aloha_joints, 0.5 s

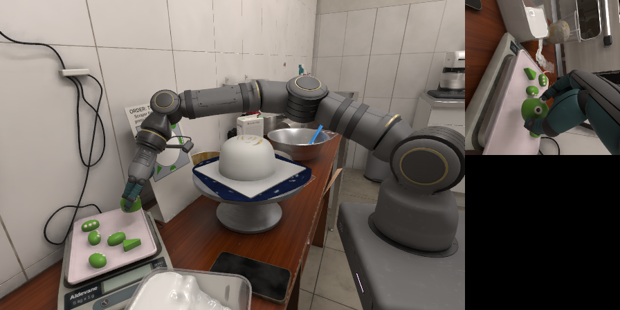R joints -144 -67 -109 61 -22 61 -103, 627 82 920, 43 10 -90, -22 98 0, 18, tips 13 19 104, 12 61 105, 5 37 55. Torso joints 488. Base. Camera 324 469 1182, 20 -91 -35, -98 -20 -3
[-2.519, -1.175, -1.905, 1.059, -0.383, 1.069, -1.799, 0.22, 0.013, 0.019, 0.104, 0.012, 0.061, 0.105, 0.005, 0.037, 0.055, 0.488, 0.000, 0.000, 0.000]

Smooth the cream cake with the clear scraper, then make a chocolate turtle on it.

[-2.346, -1.096, -1.778, 1.178, -0.277, 1.201, -1.765, 0.03, 0.014, 0.024, 0.103, 0.013, 0.055, 0.104, 0.005, 0.037, 0.055, 0.488, 0.000, 0.000, 0.000]
